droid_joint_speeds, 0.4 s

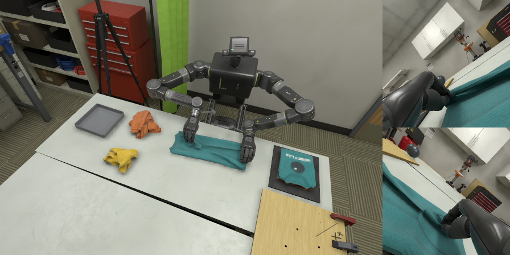R joints 95 49 -86 131 -163 82 -95, 569 -149 38, 44 0 -90, 90 0 44, 0, tips 14 41 125, 20 52 126, 4 52 125, -13 47 122, -28 49 110. L joints 115 40 -125 121 -11 -81 118, 629 148 35, 74 0 -67, -67 0 -74, 0, tips 12 -47 123, 21 -49 125, 4 -51 127, -13 -47 122, -28 -49 110. Torso joints 100. Base. Camera 1369 29 1026, -67 -15 -73, -25 97 2

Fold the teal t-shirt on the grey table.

[0.11, -0.05, 0.08, -0.19, 0.21, -0.09, -0.13, 1.00, 0.000, 0.000, 0.000, 0.000, 0.000, 0.000, 0.000, 0.000, 0.000, 0.000, 0.000, 0.000, 0.000, 0.000, 0.000, 0.00, 0.00, 0.00, 0.00, 0.00, 0.00, 0.00, 1.00, 0.000, 0.000, 0.000, 0.000, 0.000, 0.000, 0.000, 0.000, 0.000, 0.000, 0.000, 0.000, 0.000, 0.000, 0.000, 0.000, 0.000, 0.000, 0.000]
